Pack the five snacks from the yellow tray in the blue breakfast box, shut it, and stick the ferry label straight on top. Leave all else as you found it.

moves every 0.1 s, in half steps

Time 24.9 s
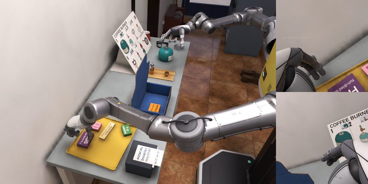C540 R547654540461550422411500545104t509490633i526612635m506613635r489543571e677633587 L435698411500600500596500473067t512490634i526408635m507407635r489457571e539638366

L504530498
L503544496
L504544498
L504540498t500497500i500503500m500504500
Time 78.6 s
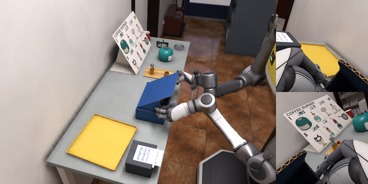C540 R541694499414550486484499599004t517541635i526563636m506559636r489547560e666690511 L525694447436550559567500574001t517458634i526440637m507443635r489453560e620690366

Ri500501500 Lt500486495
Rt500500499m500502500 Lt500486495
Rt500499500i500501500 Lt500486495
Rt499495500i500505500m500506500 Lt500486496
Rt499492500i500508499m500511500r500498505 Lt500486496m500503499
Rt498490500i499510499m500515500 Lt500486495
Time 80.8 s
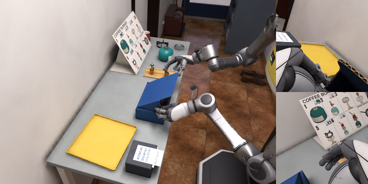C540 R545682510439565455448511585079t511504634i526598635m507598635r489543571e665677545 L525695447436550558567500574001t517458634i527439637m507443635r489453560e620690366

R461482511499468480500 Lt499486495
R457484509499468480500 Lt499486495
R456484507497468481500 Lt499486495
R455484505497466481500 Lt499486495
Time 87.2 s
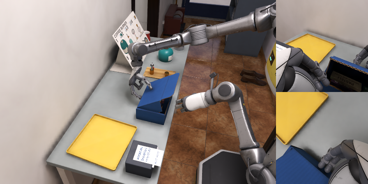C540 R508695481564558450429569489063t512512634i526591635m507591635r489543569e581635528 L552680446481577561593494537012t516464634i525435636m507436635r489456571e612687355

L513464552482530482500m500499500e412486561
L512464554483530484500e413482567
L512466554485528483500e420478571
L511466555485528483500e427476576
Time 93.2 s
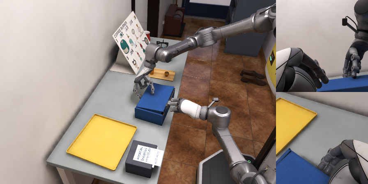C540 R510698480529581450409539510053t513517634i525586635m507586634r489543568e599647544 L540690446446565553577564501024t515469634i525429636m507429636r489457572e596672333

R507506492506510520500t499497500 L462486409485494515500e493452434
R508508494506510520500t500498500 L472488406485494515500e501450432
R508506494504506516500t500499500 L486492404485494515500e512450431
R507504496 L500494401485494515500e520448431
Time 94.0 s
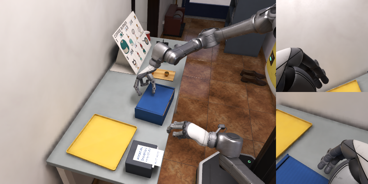C540 R510693481515587453404525515058t512513634i526588636m507588635r489543572e604649548 L538688404430563534564576491024t515469634i525429636m507429635r489457572e604649303

R510470528508468507500 L542508408488496511500e536446452
R513484525508466507500 L541508409488496511500e533444456
R512490523509464509500 L528512411489494510500e525450465
R515492524509464509500 L512518415489494510500
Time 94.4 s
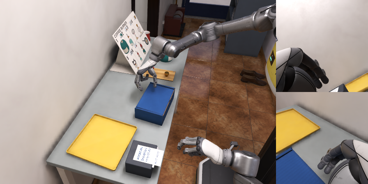C540 R513689487520591463402518492058t513514634i526588636m507588635r489543572e604642554 L545690384424560527558580487024t515469634i525429636m507429635r489457572e611637294

R516492523508466507500 L483526446491496509500
R514490522508466507500 L450528486
R514492522509464509500 L438526510
R514494522509464509500 L445520515
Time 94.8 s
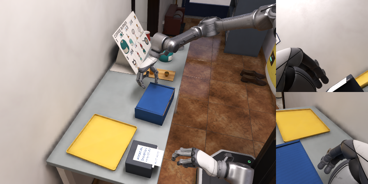C540 R515688492522594476406514468058t513514634i526588636m507588635r489543572e604637559 L537696377421557523555582484024t515469634i525429636m507429635r489457572e609637294

R516492523509466509500 L467510510
R518490522508466507500 L489502506
R519490519508464507500
R517492520509464509500e497472511
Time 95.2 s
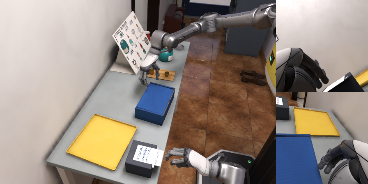C540 R519687497521597488417511445058t513514634i526588636m507588635r489543572e605632562 L532697379422558523555582485024t515469634i525429636m507429635r489457572e608639296

R516492521509466509500
R516492523508466507500
R516494523508464507500
R516492521509464509500
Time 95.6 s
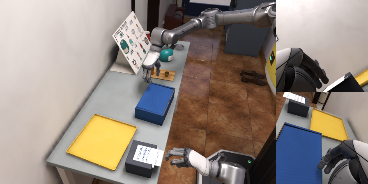C540 R522686502516599499433510426058t513514634i526588636m507588635r489543572e605627565 L532697379422558523556582485024t515469634i525429636m507429635r489457572e608639296

R518492522509466509500
R518492522510466506500
R518494522510466506500
R516492521509466509500
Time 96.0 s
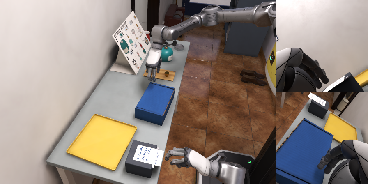C540 R525684507509599510454513412058t513514634i526588636m507588635r489543572e606624567 L532697379422558523556582485024t515469634i525429636m507429635r489457572e607639296

R513494516505476506500
R508496507503490501500
hold
R500498500500500500500
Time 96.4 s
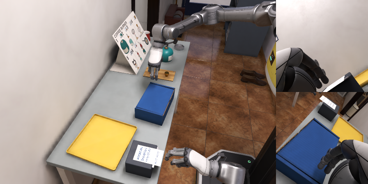C540 R526684509505599513463514408058t513514634i526588636m507588635r489543572e607622568 L532697379422558523556582485024t515469634i525429636m507429635r489457572e607639296

hold
hold
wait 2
L504498503
hold
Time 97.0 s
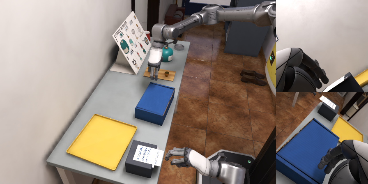C540 R526684509505599513463514408058t513514634i526588636m507588635r489543572e607622567 L532697379422558523556582485024t515469634i525429636m507429635r489457572e608639296

hold
L485504506
L469508509
L463506510
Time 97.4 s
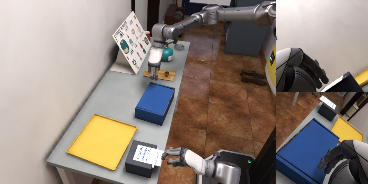C540 R526684509505599513463514408058t513514634i526588636m507588635r489543572e607622567 L528699380422558523555582485024t515469634i525429636m507429635r489457572e606641298

L469500509t500498500i500502500m500502500e477506512
L473498509t501495500i500505500m500505500
L475498508t500494499i500503499m500503499r500500499
L485498506t500499500i500502500m500501500
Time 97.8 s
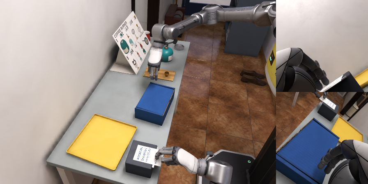C540 R526684509505599513463514408058t513514634i526588636m507588635r489543572e607622567 L521699382422558523555582485015t516464634i525433635m507433635r489457571e602642300

Lt500499500i500501500m500501500
Lt500492498i499505499m499505499r500500498
Lt500500501i500501500m500501500r500500501
Lt500499501i500503501m500503501r500500501
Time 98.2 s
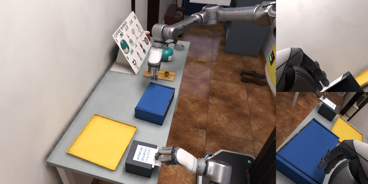C540 R526684509505599513463514408058t513514634i526588636m507588635r489543572e607622567 L521699382422558523556582485011t516462634i525436635m507436635r489457571e602642300

Lt500499501i501503501m500503501
Lt501495500i500506500m500505500
Lt501495500i500507500m500506500
Lt501495500i500503500m500505500
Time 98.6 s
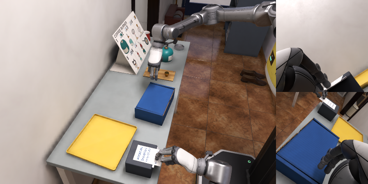C540 R526684509505599513463514408058t513514634i526588636m507588635r489543572e607622567 L521699382422558523555582485004t517460635i526441637m507440636r489457571e602642300

Lt501495498i499504498m500502498
Lt501486495i498507497m499506496r500500497
Lt502480491i497511495m499510494
Lt502481492i497512495m499511494r500500497
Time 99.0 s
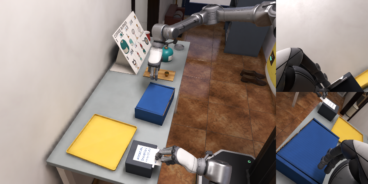C540 R526684509505599513463514408058t513514634i526588636m507588635r489543572e606622567 L521698382421557523555582485000t518455633i525441636m507440635r489456569e602642300

Lt501484493r500500497
Lt501485494r500500497
Lt500485494m499511494r500500497
Lt500485494i498512495r500499497
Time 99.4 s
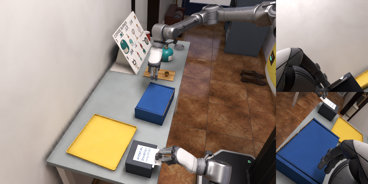C540 R526684509505599513463514408058t513514634i526588636m507588635r489543572e607622567 L521698382421557523555582485000t518455633i525441636m506440635r489456565e602642300

Lt500485494r500499497
L503500501t500485494r500499497
L508486498t500485494
L512468498t500485494r500499498
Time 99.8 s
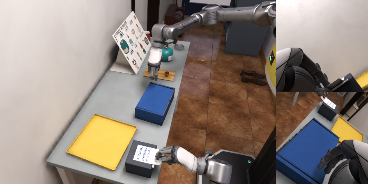C540 R525684509505599513463514408058t513514634i526588636m507588635r489543572e607622567 L521697382422558523555582485000t518455633i525443635m506443633r489455561e602642300

L518456495t500485494m500509496
L518450495t500485494m500506497r500498499
L518444495t499485494
L520434499t499485494e499458480
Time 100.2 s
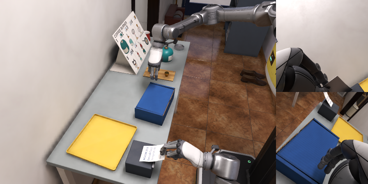C540 R526684509505599513463514408058t513514634i526588636m507588635r489543572e607622567 L525686381422558523556581484000t518455633i525443635m507443633r489453560e604635295

L519430510t499485494e493462486
L517434529t499485494
L512456559499502503500t499485494
L506480585499504503500t499485494
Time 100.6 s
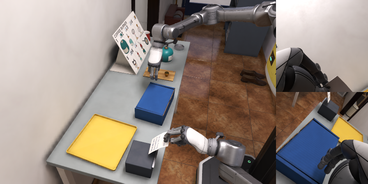C540 R526684509505599513463514408058t513514634i526588636m507588635r489543572e606622567 L528675389422558523555582484000t518455633i525443635m507443633r489453560e602632294

L501494598t499485494e469580554
L500498599500504500500t498485494e465578563
L500498599t498485494e465574568
L501498598500504500500t498485494m500506498e466570574
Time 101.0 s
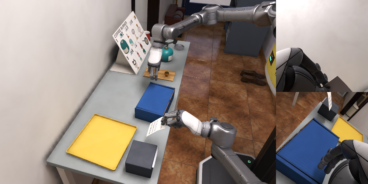C540 R525684509505599513463514408058t513514634i526588636m507588635r489543572e606622567 L527674411422558525555582482000t518455633i525443635m507443633r489453560e596649307

L501498598t498485494e466566578
L500500599502504499500t498485494m499506497e466560583
L500500599502504499500t498485494e467554585
L501500597500504500500t498485494e468548586
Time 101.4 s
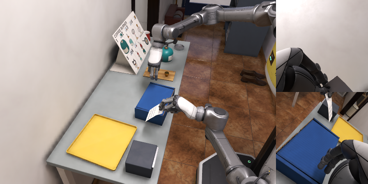C540 R526684509505599513463514408058t513514634i526588636m507588635r489543572e607622567 L527675432423558527555582482000t518455633i525443635m506443634r489453560e589662325

L501500597500504500500t498485494e471542587
L501500597500504500500t497485494e473536591
L501498597500504500500t497485494e475530592
L501498597500504500500t497485494e475524592
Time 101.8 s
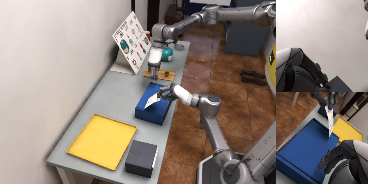C540 R526684509505599513463514408058t513514634i526588636m507588635r489543572e607622568 L526675454423558528554582480000t518455633i525443635m506443634r489453560e584671344

L500498595500504500500t497485494e479518590
L500500590502504499500t497485494e482514586
L501500576t497485494e486508573
L503498557500504500500t496485494
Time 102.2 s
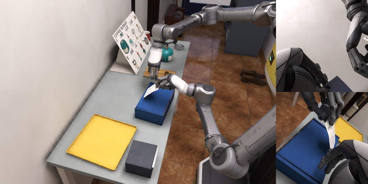C540 R526684509505599513463514408058t513514634i526588636m507588635r489543572e607622568 L526675472424558530554582479000t518455633i525443635m506443634r489453560e580674363

L501498529t496485494
R503498496 L501498506t496485494
Lt496485494
Lt496485494
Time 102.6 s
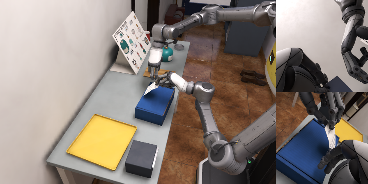C540 R526684509505599513463514408058t513514634i526588636m507588635r489543572e607622568 L526675474424558530553582478000t518455633i525443635m506443634r489453560e579674366

Lt496485494
Lt495485494
L501498497t495485494
L500498496t495485494
Lt495485494
Lt495485494
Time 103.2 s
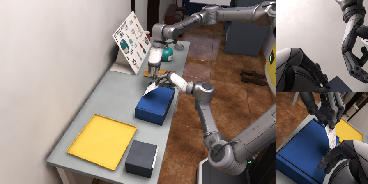C540 R526684509505599513463514408058t513514634i526588636m507588635r489543572e607622568 L525675474424558531553582478000t518455633i525443635m506443634r489453560e579674366

Lt495485494
Lt495485494m500505498
L501506497t494485494
L503520496t494485494
L506528495t494485494
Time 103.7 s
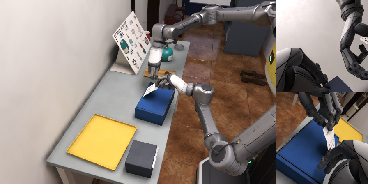C540 R526684509505599513463514408058t513514634i526588636m507588635r489543572e607622568 L526678474424558530554582478000t518455633i525443635m507443634r489453560e580674365

L511528494t494485494m500506497
L517528493t494485494
L520526492t494485494
L520526490t494485494e508504494
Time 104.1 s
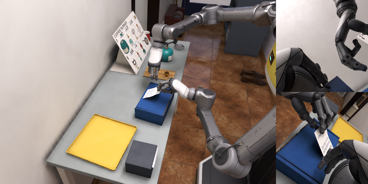C540 R526684509505599513463514408058t513514634i526588636m507588635r489543572e607622568 L529684473424558531553582478000t518455633i525443635m507443634r489453560e583676364

L518526491t493485494e506504495
L516526492t493485494e509506495
L516528492t493485494e510506497
L512520494t493485494
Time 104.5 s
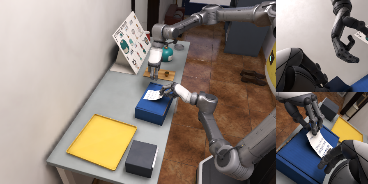C540 R526684509505599513463514408058t513514634i526588636m507588635r489543572e607622568 L532690471424558531553582478000t518455633i525443635m507443634r489453560e585678363

L507508496t493485494
Lt493485494
Lt493485494
Lt493485493
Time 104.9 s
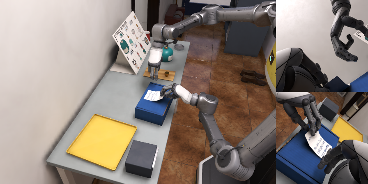C540 R526684509505599513463514408058t513514634i526588636m507588635r489543572e607622568 L533691471424558531553582478000t518455633i525443635m507443634r489453560e586678363

R497502486 Lt493485493
R489506461 Lt493485494
R481512438 Lt493485494
R475514425 Lt493485494
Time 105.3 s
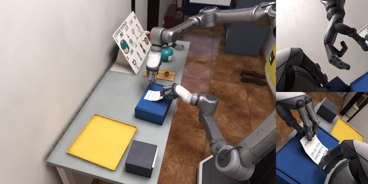C540 R522686500505599513463514408058t513514634i526588636m507588635r489543572e602625563 L533691471424558530553582478000t518455633i525443635m507443634r489453560e586678363

R475518425 Lt493485494
R480518436 Lt493485494
R489522456 Lt493485494
R493528474 Lt493485494
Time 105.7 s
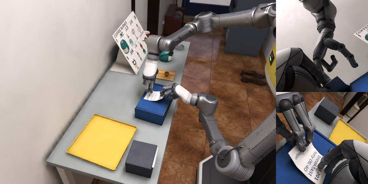C540 R518691489505599513463514408058t513514634i526588636m507588635r489543572e595629555 L532691471424558531553582478000t518455633i525443635m507443634r489453560e586678363

R498528488 Lt493485494
R500524496 Lt493485494
R502516499 Lt493485494
Lt493484494
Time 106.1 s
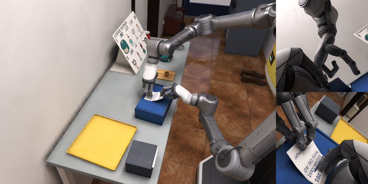C540 R518695487505599513463513408057t513514634i526587636m507586635r489543572e595631552 L533691471424558531553582478000t518455633i525444635m507443634r489453560e586678363

Ri499501500 Lt493484494
Lt493484494
Rm500502501 Lt493484493
Rm500503501 L500498500t496492497i499504499m499503499
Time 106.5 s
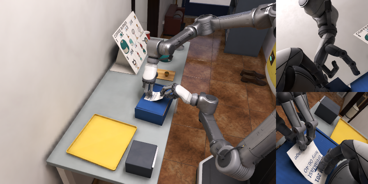C540 R518695487504599512463513408056t513514634i526586635m506586635r489543572e595632552 L533691471424558531553582478000t518455633i525444635m507443634r489453560e586678363

Ri499502500 L496498500501500497500t500500499i500501500m500501500
L496498500499500494500t500501500i500499500m500499500
Ri500503500m501504501 L494496501496500493500
L494494501494500489500t500501500i500498499m500499499
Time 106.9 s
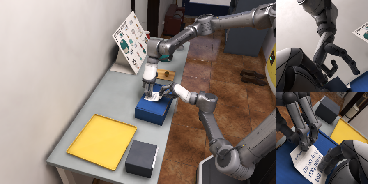C540 R518695487504599512463513408057t513514634i526587635m507586635r489543572e595632552 L531691472427561530557579477000t517457633i525442635m507442635r489453560e586678363

Rm501504501 L492494502493500481500i500498500m500499500
L490496503491500473500t499506500i500495500m500494500
Rm500504501 L490496503488500468500t498511501i500491501m500490501r500502505e487494514
L495498503485500467500t498513501e482492518
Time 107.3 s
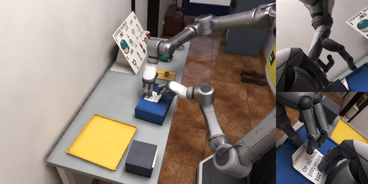C540 R518695487504599512463513408057t513514634i526588635m507587635r489543572e595632553 L530691472441577524572564471014t516464634i525435635m507434635r489454563e584677365

Rm500505501 L496498500484500465500t498511501r500501506
Rm500505502 L496500500486500464500t499508501i500498500r500501506
L494500501486500464500r500501505
L496502502485500467500e471484526
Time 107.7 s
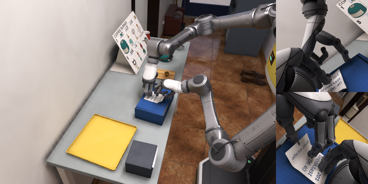C540 R518695487504599512463513408057t513514634i526588635m507587635r489543572e595632553 L529692472463592515585540466026t515473635i525432635m507431635r489456570e581675369

Ri500501501m500505502 L498502501486500469500t500499500r500501502
L502500499490500476500
Rm500506502 L507498496494500485500t500497500
L517498493t500498500
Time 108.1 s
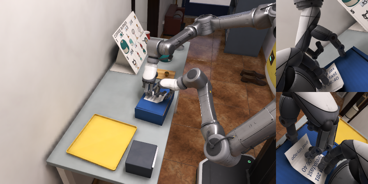C540 R518694487504599512463513408057t513514634i526588636m507586635r489543572e595632553 L531693472478597509590524463022t515469634i525432635m507431635r489457571e577673373

L524496490t500499500
Ri499502500m500506501 L530494489
Rm500506501 L533496485t500499500
Rm500506501 L526498489e505502493
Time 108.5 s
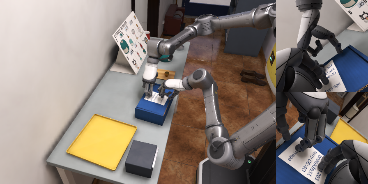C540 R518694487504599512463513408058t513514634i525588636m507588635r489543572e595632553 L537693470478597510590524464021t515469634i525432635m507431635r489457571e580675371

Ri500501500 L512500494
Lt500499500
hold
hold
R504492495i500500499 L512490480
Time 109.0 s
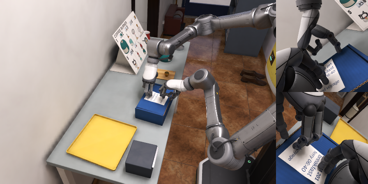C540 R518694487504599512463513408058t513514634i526588636m507588635r489543572e595632553 L538693469478597510590524464020t516467634i525432635m507431635r489457571e580675371

R512480489 L522480459t500502500i500498500m500499500
R540480477i500499500m500503501e507490514 L519474441t499505500i500495500m500495500
R565492473m500496499 L511470429t499508500i500492500m500492500
R551512480m500495499 L496472423t498510500i500490500m500490500
